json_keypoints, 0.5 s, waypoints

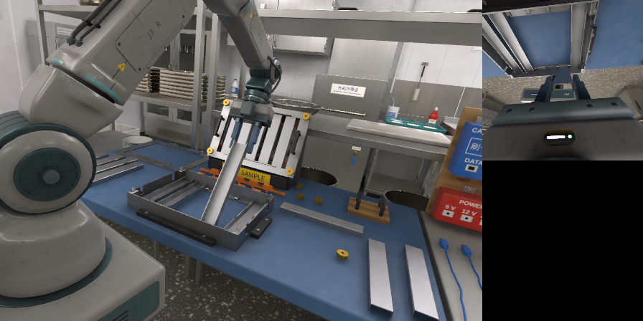R 521 -5 1018, -44 -7 -90, 16 -99 0, 40. Base. Camera -63 -400 1221, 79 53 -32, 58 -81 11
{"arm": {"points": [573.3, 3.7, 1125.4, 516.1, 24.9, 1017.8, 525.8, -34.0, 1017.6]}, "base": [0.0, 0.0, 0.000]}

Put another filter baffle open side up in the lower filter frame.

{"arm": {"points": [561.8, 2.7, 1111.8, 506.2, 20.7, 1003.5, 515.2, -33.4, 1003.7]}}
